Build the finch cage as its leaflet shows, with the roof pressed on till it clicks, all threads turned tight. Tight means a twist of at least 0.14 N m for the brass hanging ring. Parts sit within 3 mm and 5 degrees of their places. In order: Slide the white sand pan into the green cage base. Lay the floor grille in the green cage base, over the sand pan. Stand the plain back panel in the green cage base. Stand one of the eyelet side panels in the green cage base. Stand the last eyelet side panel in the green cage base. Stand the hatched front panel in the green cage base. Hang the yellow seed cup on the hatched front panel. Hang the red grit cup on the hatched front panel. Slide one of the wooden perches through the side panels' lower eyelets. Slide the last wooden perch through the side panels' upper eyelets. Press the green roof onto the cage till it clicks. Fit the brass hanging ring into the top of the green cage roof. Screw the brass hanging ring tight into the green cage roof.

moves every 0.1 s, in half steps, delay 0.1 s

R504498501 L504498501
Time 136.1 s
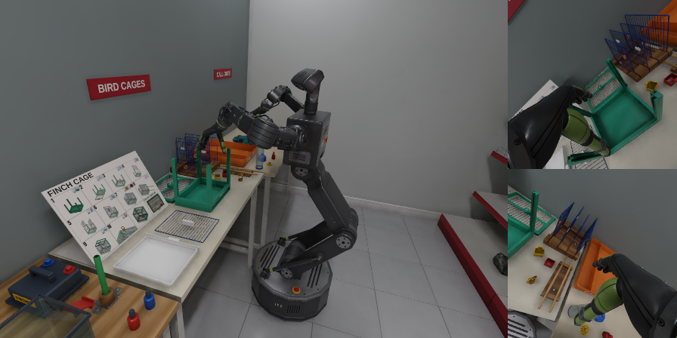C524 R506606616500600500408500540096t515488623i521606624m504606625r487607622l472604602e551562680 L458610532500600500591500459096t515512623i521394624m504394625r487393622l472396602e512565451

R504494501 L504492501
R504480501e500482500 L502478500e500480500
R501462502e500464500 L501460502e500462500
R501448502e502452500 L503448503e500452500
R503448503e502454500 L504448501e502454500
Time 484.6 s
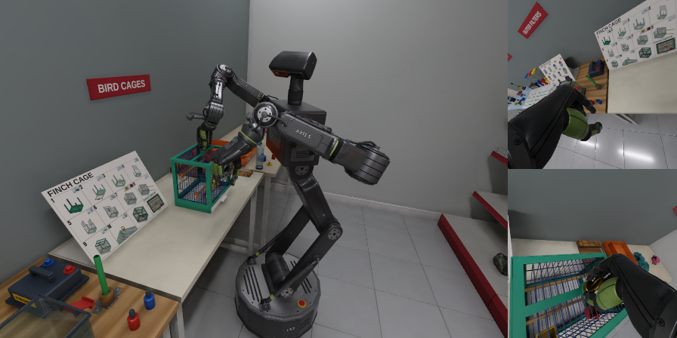C524 R445609534495600500451498587019t514529624i521563625m504563625r487558621l472560610e463532582 L485591411500600500597500522010t515471625i515436626m506457574r491460566l478461560e579568401

Rt499498500i500502500m500502500r500502500l500502500
Rt500497500i500504500m500504500r500504500l500504500
Rr500504500l500504500
Ri500502500
Rm500502500r500505500l500505500
Rm500501500r500506500l500507500
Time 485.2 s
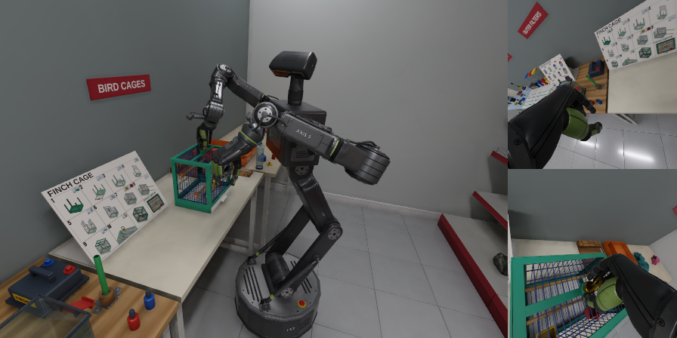C524 R445608534495600499451498587027t514526624i521567625m504568625r487563621l472565610e463531582 L485591411500600500597500522010t515471625i515436626m506457574r491460566l478461560e579568401

R501498502500482500500t501492500i500508500m500508500r500513500l500512500
R501498502502440500500l500511500
R503498503504406501500e510488556
R505498503504396501500
R506498501506394501500
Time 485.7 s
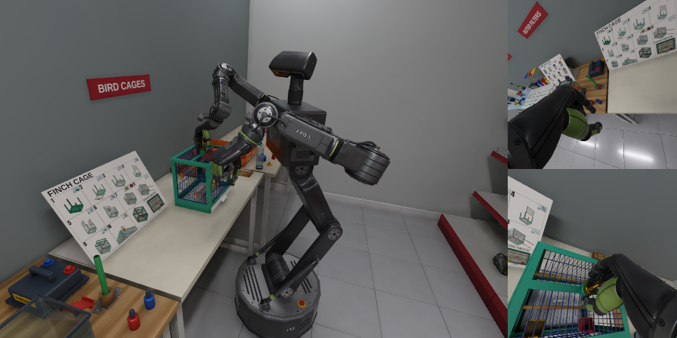C524 R445608534495600499411496546042t515518624i521575625m504576625r487576621l472578610e465530593 L485591411500600500598500522010t515471625i515436626m506457574r491460566l478461560e579568401

R504498501506394501500e515514596
R501498502506394501500
R503498503504396501500e526532609
R503500505504402501500
R503498505504410501500e528526574
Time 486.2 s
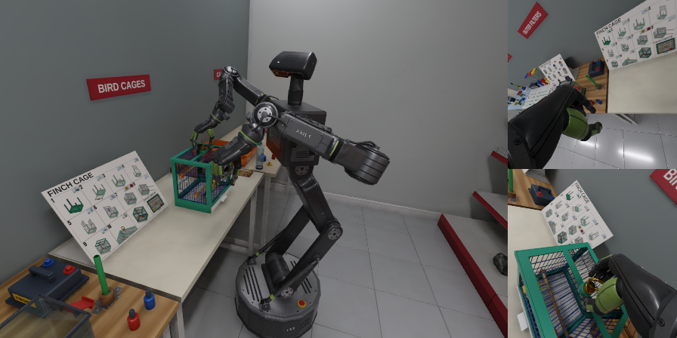C524 R446608534494600499412495453042t515518624i521575625m504576625r487576621l472579610e470537620 L485591411500600500598500522010t515471625i515436626m506457574r491460566l478461560e578569401

R501500504504418499500
R501500502504426499500e517510533
R500500502502432500500
R500496502501434502500e496546526
R501498504504432501500e480576522
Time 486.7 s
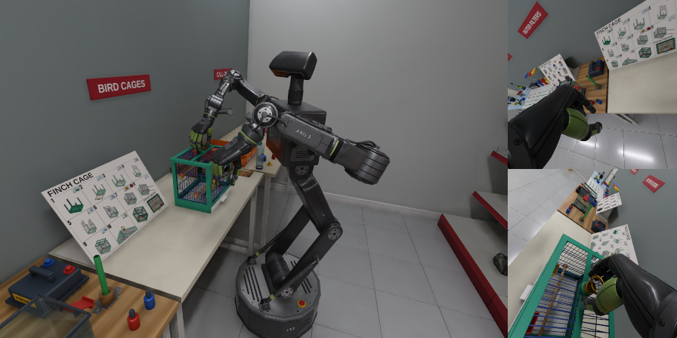C524 R446608534495600499462497408043t515518624i521575625m504576625r487576621l472579610e473543629 L485591411500600500597500522010t515471625i515436626m506457574r491460566l478461560e578569401

R503500507504428501500e473588510
R501500506504424501500e470584497
R501502506504416501500
R503500503506406501500
R504498501504426501500
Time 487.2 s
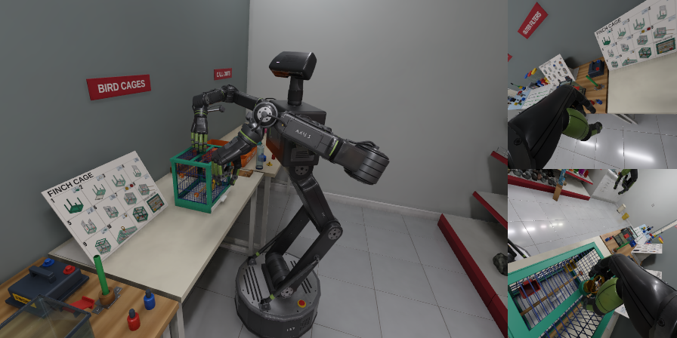C524 R446609535495600500534502406043t515518624i521575625m504576625r487576621l472579610e465561626 L485591411500600500597500522010t515471625i515436626m506457574r491460566l478461560e578569401

R502498500500464500500
R501498502500490500500
Rt500501500i500499500m500499500r500499500
Rt500503500r500497500l500497500
Rt501509499i499496499m500497499
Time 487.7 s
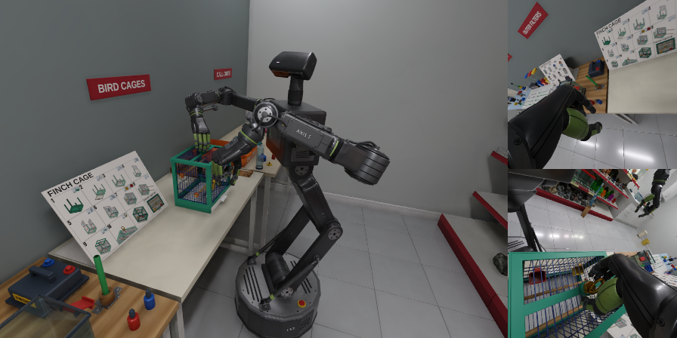C524 R446608535495600499549502413041t515519624i521575625m504575625r487575621l472578610e463562623 L486591411500600500597500522010t515471625i515436626m506457574r491460566l478461560e579569401

Rt500503500i500498500m500499500
R501498502t501508499i500495500m500497500
Rt500497501i500500501m500499501
Ri500501500
Rt499495501
hold
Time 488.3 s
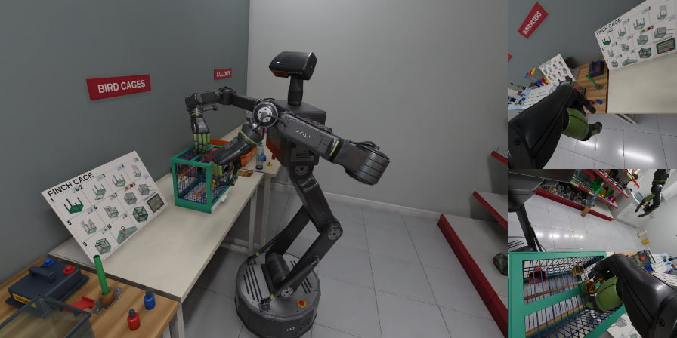C524 R446608535495600499549502413036t515522625i521572625m504573626r487573621l472576610e463562623 L485591411500600500597500522010t515471625i515436626m506457574r491460566l478461560e579569401

Rm500500499
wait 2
R501498502500496500500
R501498502500488500500
R501498502500482500500
R501498502500484500500
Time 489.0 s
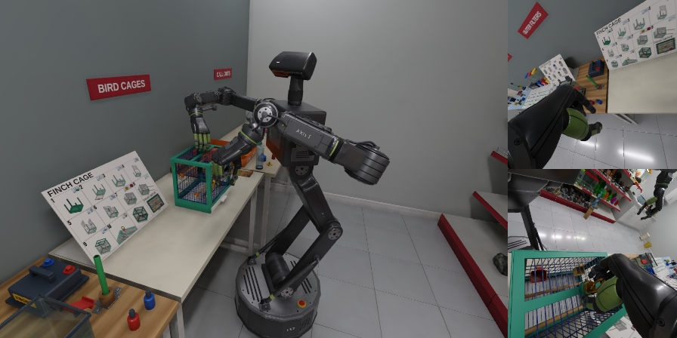C524 R446608534495600499555502417037t515521625i521573625m504573625r487573621l472576610e462563622 L485591411500600500597500522010t515471625i515436626m506457574r491460566l478461560e579569401

R501498502500488500500
hold
hold
Rt500502499
Rt500506499i500496500m500496500r500496500l500497500
Rt500505500
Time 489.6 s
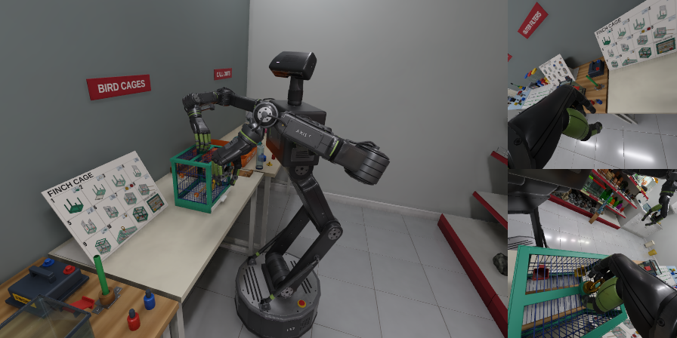C524 R446608534495600499560502420034t515523624i521572625m504572625r487572621l472575610e462563621 L485591411500600500597500522010t515471625i515436626m506457574r491460566l478461560e579569401

Ri500496500m500496500r500496500l500496500
Rt500503500i500496500m500496500r500496500l500496500
Rt500504500i500496500m500496500r500496500l500496500
Rt500504500i500496500m500496500r500496500l500495500
Rt500499500i500496500m500496500r500496500l500495500
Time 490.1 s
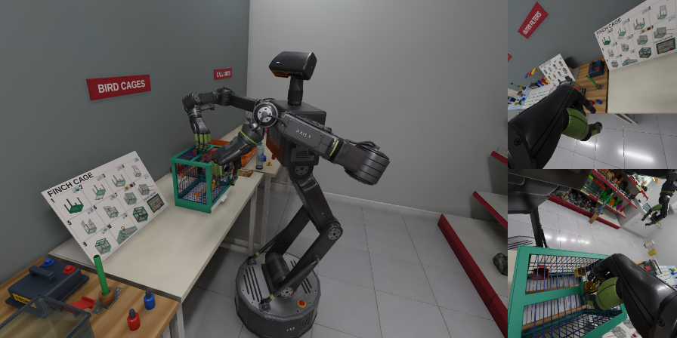C524 R446608535495600499560502420023t515527625i521565625m504565625r487566621l472569610e462563621 L485591411500600500597500522010t515471625i515436626m506457574r491460566l478461560e579569401

Rt500498500i500496500m500496500r500496500l500494500
Rt500501500i499500500m500501500r500495500l500494500
Rt501508498i500497499m500500499
Rt501515496i500494498m500498499
Rt501519495i500491497m500496499
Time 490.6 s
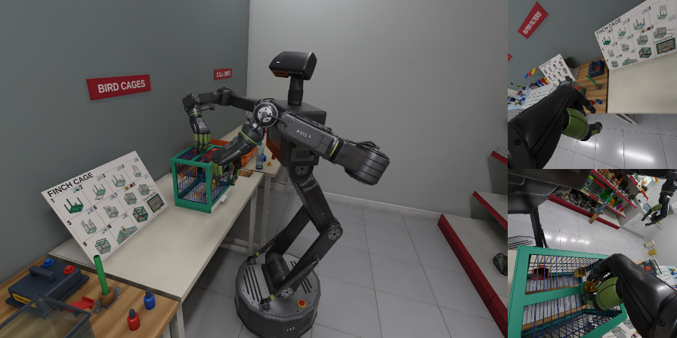C524 R446608535495600499560502420020t515529624i521564625m504564625r487560621l472561610e462563621 L485591411500600500597500522010t515471625i515436626m506457574r491460566l478461560e579569401

R502498500500528500500t501516496
R502496500498570501500i499491497m500495498r500499500
R504496499496590501500e537472552
R502496499494590501500t504515496e537460544
R500494498494580501500
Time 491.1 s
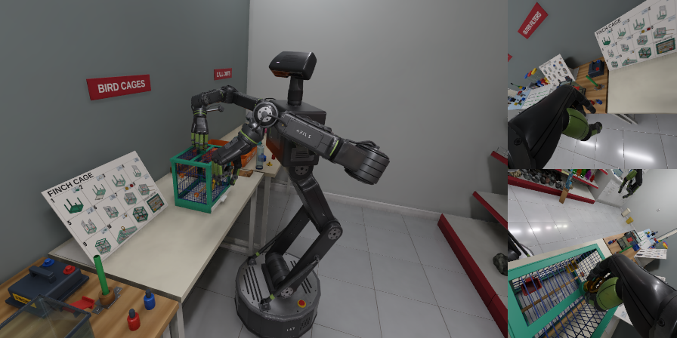C524 R446609535495600500507500400019t511530624i522563625m503564625r487559621l472561610e468558630 L486590412500600500597500522010t515471625i515436626m506457574r491460566l478461560e579569401

R500498500502478500500t508516496
R500498502
Rt503513496m501492497
Rt498514496m501494498
hold
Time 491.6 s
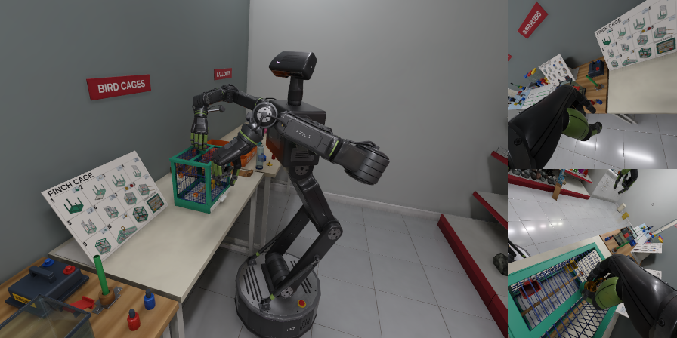C524 R446609535495600500516501401017t519531624i521563625m503564625r487559621l472561610e467559629 L485591411500600500597500522010t515471625i515436626m506457574r491460566l478461560e578569401

R501498502500502500500
R502498500500508500500t496513496
R502498500498514500500
R502496500499518498500
R502496500500518498500
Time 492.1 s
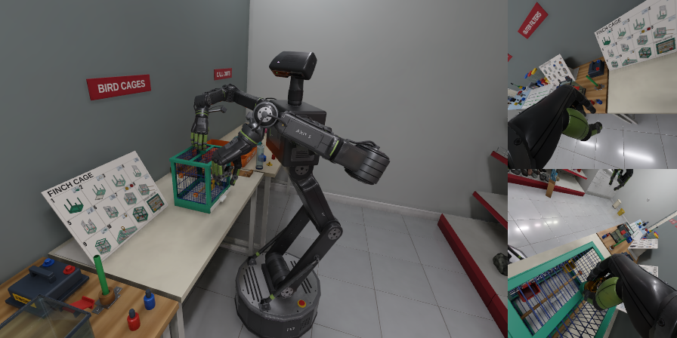C524 R446609535495600499507500400017t517531624i521562625m504564625r487559621l472561610e468559630 L485591411500600500597500522010t515471625i515436626m506457574r491460566l478461560e578569401

R500496500500518500500
R500496500500518502500
R500496500500520502500
R500496502498520500500i500493498m501492497
R500496502498518500500
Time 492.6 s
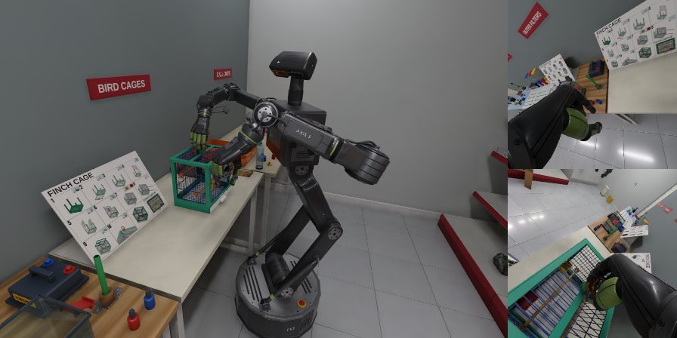C524 R446609534495600500490499401017t514531624i521561624m504565625r487559621l472561610e470557631 L485591411500600500597500522010t515471625i515436626m506457574r491460566l478461560e578569401

R500496502500518500500
R500496502500520500500
R500496502500520502500t502514496i499495499
R499496504498520501500
R497496503498518500500
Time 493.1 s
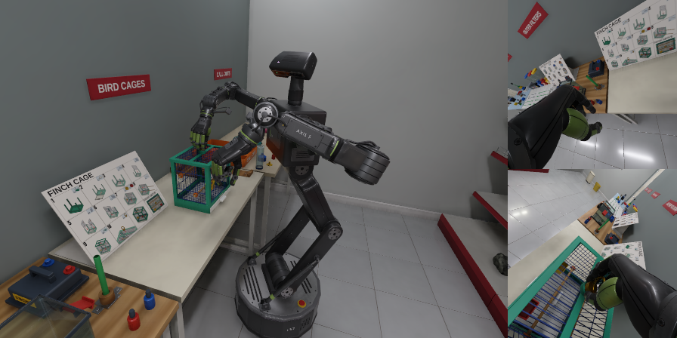C524 R446609534495600499473498404017t513530624i522560625m505565626r487559621l472561610e471555632 L485591411500600500597500522010t515471625i515436626m506457574r491460566l478461560e578569401

R499496504500514500500
R499496504500508500500t505514496i499496499m500490496
R499498504500506500500e501490496
R499498504500508500500
R501496504500508502500
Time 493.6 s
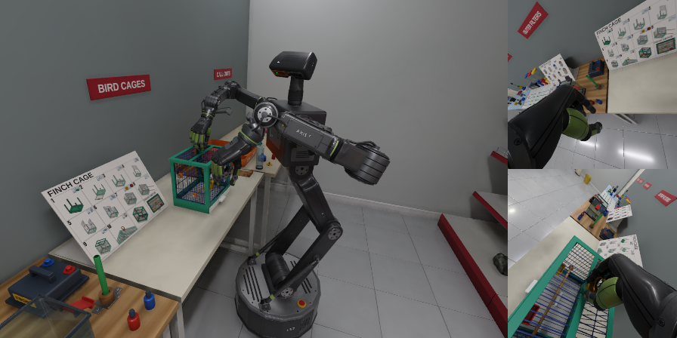C524 R446609534495600500465498407015t517533624i521559625m504565626r487559621l472561610e471554631 L485591411500600500597500522010t515471625i515436626m506457574r491460566l478461560e578569401

R501496504500508500500t500513496i499496498m500488495r500499500l500498500
R501498504500512500500
R501496504500514502500t499512497m500487495
R501496504500510502500
hold
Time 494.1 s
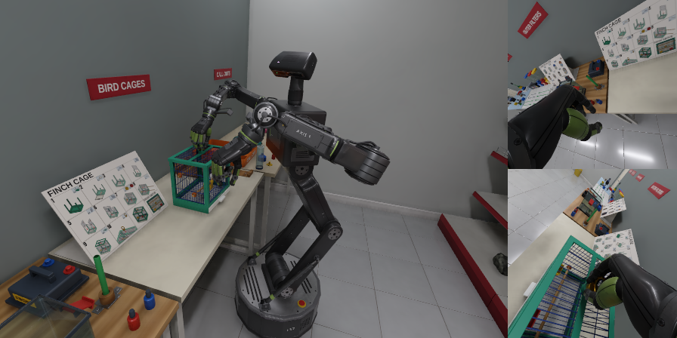C524 R446609534494600500456497410014t516533624i521558624m503566626r487558621l472559610e471553631 L485591411500600500597500522010t515471625i515436626m506457574r491460566l478461560e579569401

hold
Rt500508498i500498500m501491497r500499500
Rt500502499i500499500m500498499r500499500
Rt500498500i500501500m500501500r500502500l500502500
Rt500496500i500504500m500503500r500505500l500504500
Rt500495500i500505500m500504500r500506500l500505500
Rl500504500
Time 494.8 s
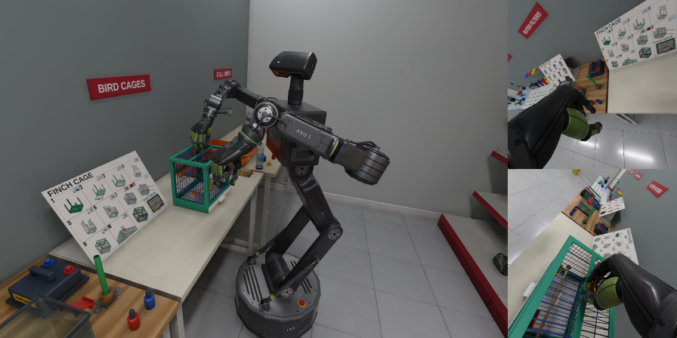C524 R446608534494600500456497410022t515529624i521562624m503569626r487561621l472562610e471553631 L485591411500600500597500522010t515471625i515436626m506457574r491460566l478461560e578569401

Rt500498500m500501500
hold
R503500503500492498500t500492500i500508500m500505499r500512500l500514500
R503500505502464499500t500491500i500510500r500513500
R501500504504438501500i500509501m501505499l501511499e490536500
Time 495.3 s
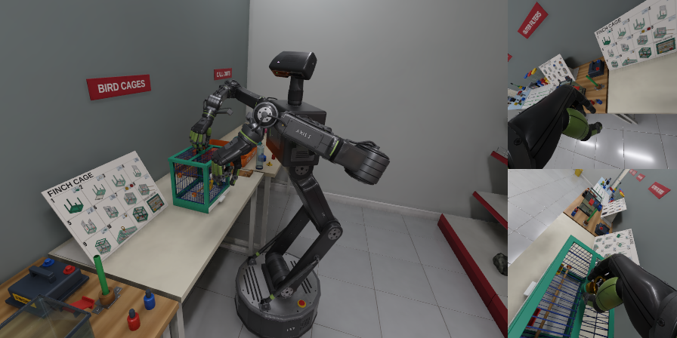C524 R446609534495600500466499406036t515522624i521570624m503574625r487572621l472575610e471554632 L485591411500600500597500522010t515471625i515436626m506457574r491460566l478461560e579569401

R501500504504424501500i500505501m501502500e481552493
R501500506504416499500
R501498504504410499500i500501500
R503500503504404499500
R503500503504396499500e458518433
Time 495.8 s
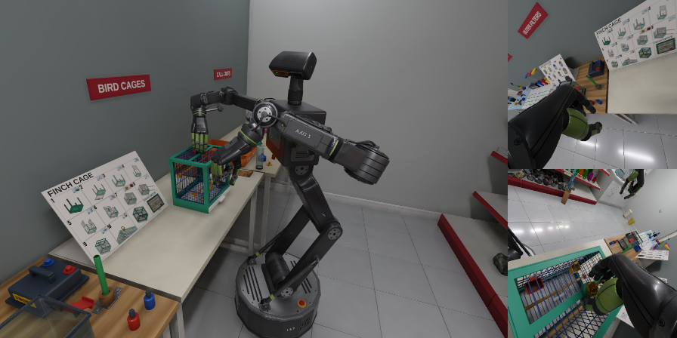C524 R446609535495600500542502409043t515518624i521575625m504576625r487576621l473579609e464564624 L485591411500600500597500522010t515471625i515436626m506457574r491460566l478461560e579569401

R501498502504394499500
R501498502504394501500e461500411
R501500504506394501500
R499498504506394501500
R499496504506394501500e482482411
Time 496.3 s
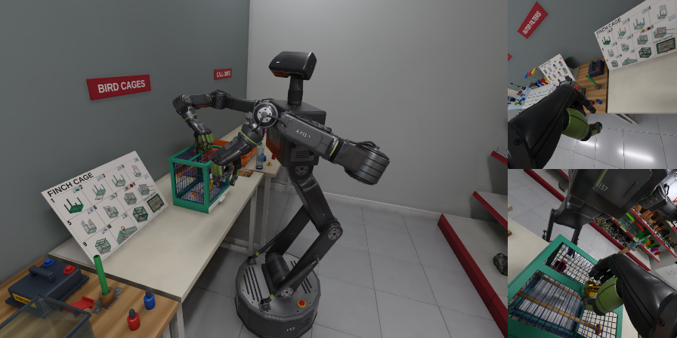C524 R446609535495600499599504485043t515518624i521575625m504576625r487576621l473579609e454566602 L485591411500600500597500522010t515471625i515436626m506457574r491460566l478461560e579569401

R499498504506392501500e493446416
R500496502506392501500e505420419
R500496502506394501500e515412426
R499496504506396501500e518430441
R499496504506402501500e515454460
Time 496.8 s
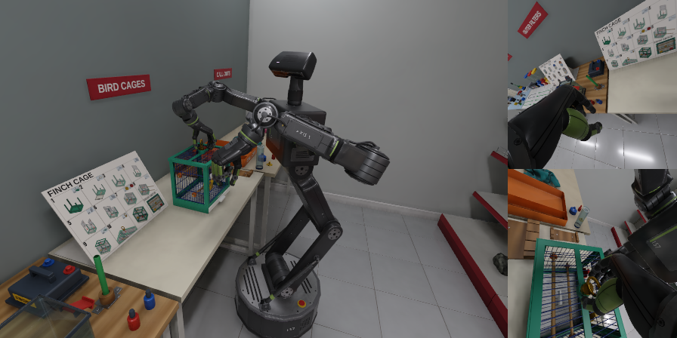C524 R445608535495600500567504574043t515518624i521575625m504576625r487576621l473579609e456548583 L486591411500600500597500522010t515471625i515436626m506457574r491460566l478461560e579569401

R500498502502438499500
R500500502500476498500
R500500502500496500500
Rr500497500l500497500
Rt500505500i500498500m500498500
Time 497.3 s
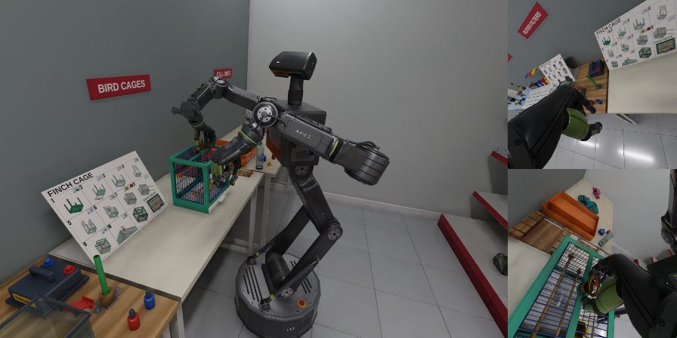C524 R445609535495600500544502590043t515518624i521575625m504576625r487576621l473578609e457546580 L485591411500600500598500522010t515471625i515436626m506457574r491460566l478461560e578569401

Rt500503500i500497500m500497500
Rt500505500i500497500
Rt500499500i501500500m500499500
Rt500506499i500497499m500498499
Rt499498500i500501500m500499500
Ri500501500
Ri500501501
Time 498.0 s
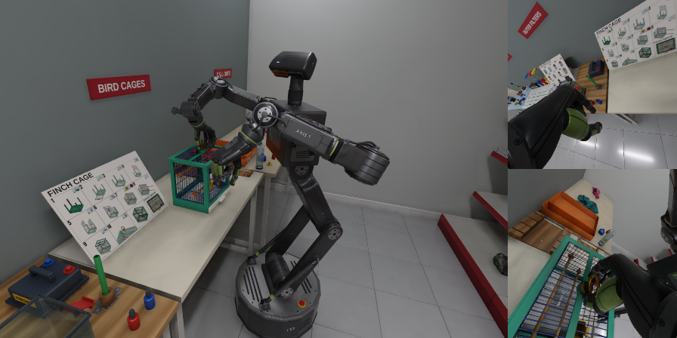C524 R445608535495600500544502590034t515523624i521572625m504573625r487573621l473576609e457546580 L485591411500600500597500522010t515471625i515436626m506457574r491460566l478461560e579569401

hold
hold
R501498502500488500500e503492495
R500498502500478500500
R500498502502470500500
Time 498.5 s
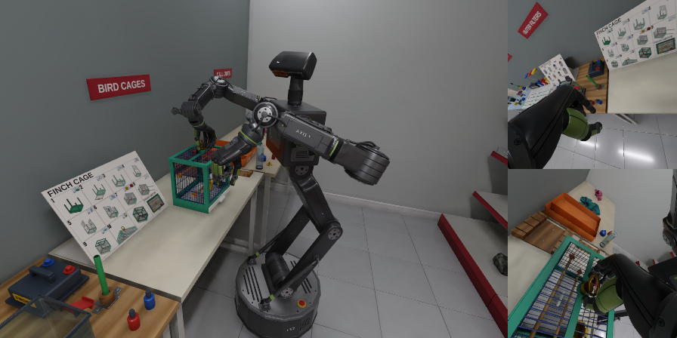C524 R445609535495600500537502593037t515521624i521573626m504573625r487573621l473576609e457545580 L485591411500600500597500522010t515471625i515436626m506457574r491460566l478461560e579569401

R500498502502468500500
R503498503501468502500e493520504
R503498503500480502500
hold
hold
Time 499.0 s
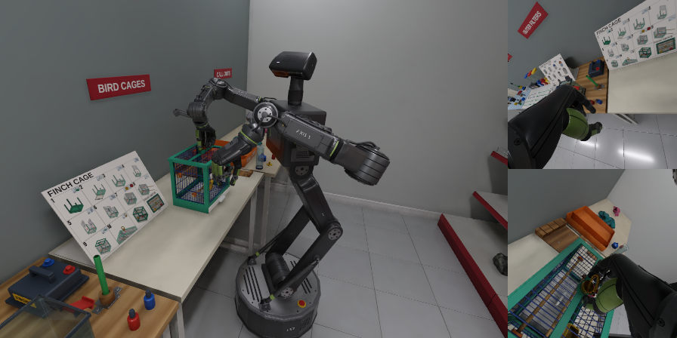C524 R445609535494600500517501599037t515521624i521573626m504573625r487573621l473576609e456547581 L485591411500600500597500522010t515471625i515436626m506457574r491460566l478461560e578569401

hold
Rt500504501i500494500m500495500r500496500l500494500
hold
Rt500505500i500493500m500495500r500496500l500495500
Rt500506500i500493500m500495500r500496500l500495500
Rt500506500i500493500m500495500r500496500l500495500
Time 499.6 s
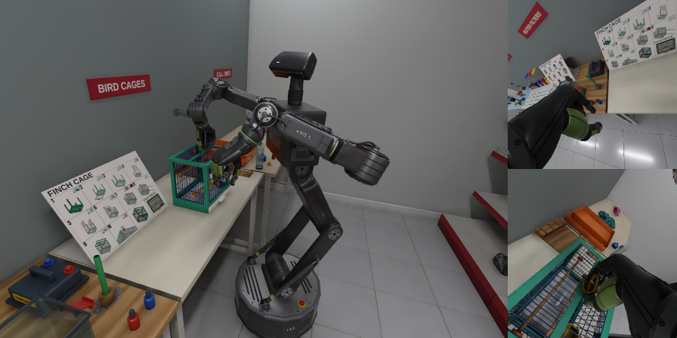C524 R445609535494600500517501598025t515525625i521565626m504566625r487568621l472569609e456547581 L485591411500600500597500522010t515471625i515436626m506457574r491460566l478461560e578569401

Rt500500499i500498500m500495500r500496500l500495500
Rt500500499i500499499m500495500r500496500l500495500
Rm500495500r500496500l500495500
Rm500495500r500496500l500495500
Rm500495500r500496500l500495500
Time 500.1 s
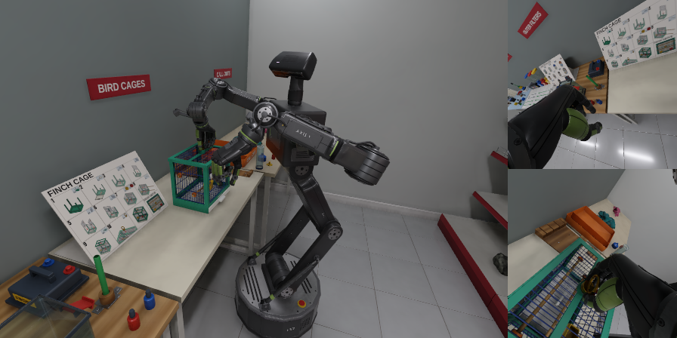C524 R445609535494600500517501598022t514525624i521564626m504559626r487562621l472561609e456547581 L485591411500600500597500522010t515471625i515436626m506457574r491460566l478461560e578569401

Rm500494500r500496500l500495500
Rt501507499i500496499m500498499r500494500l500498500
Rt501513497i499493498m500498498
hold
R501498502500508500500t501512497i499493498m500497498
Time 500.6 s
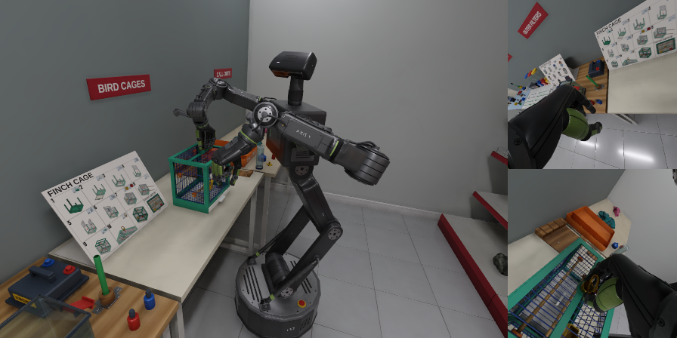C524 R445609535494600500517501599019t514527624i521564625m504558626r487555621l472557609e456547581 L485591411500600500597500522010t515471625i515436626m506457574r491460566l478461560e578569401

R503498505498544500500m501496498e508478492
R503500507494582501500t502511498i500492498e512470494
R501498506493602503500t503512498m500498499
R502498509494602501500t505513497i500491497e496508528
R502498509494580499500t506513497i499490497m500499500e498504528
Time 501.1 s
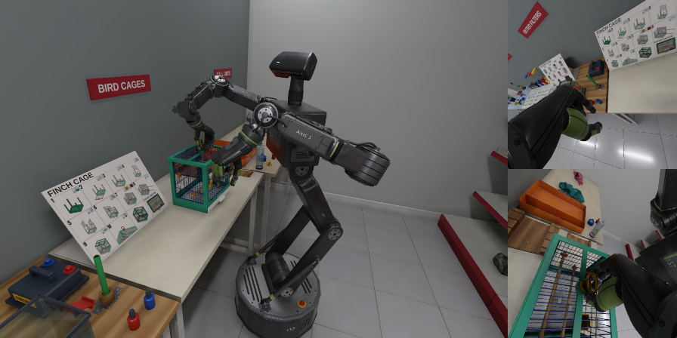C524 R445609534494600500575504566013t512530623i521562625m504555624r487555621l472557609e457545582 L486591411500600500597500522010t515471625i515436626m506457574r491460566l478461560e578569401

R501498506496554501500
R503496505498540501500t503511497i499491497m500497499r500498500l500498500
R503496505498536501500i500492498m500497499
R503496505496536499500m500497500r500498500l500497500
R503496505496540499500t501509497m500498500r500498500
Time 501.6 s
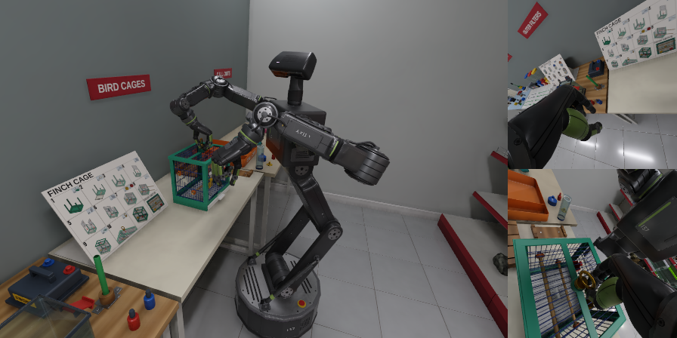C524 R445609535495600500595505531000t515538622i520553623m504551623r487553621l472555609e457546589 L485591411500600500597500522010t515471625i515436626m506457574r491460566l478461560e579569401

R503498507496564501500i500497499m500498500r500498500l501498500
R505498505495592503500t501508498i500497500m500498500r500498500l501498500e505516575
R507498506494604501500t502508498m500498500r500498500
R507498506492602500500i500496499m500497499r500498500l500498500
R505496503494578501500t502508497m500497499r500498500l500498500
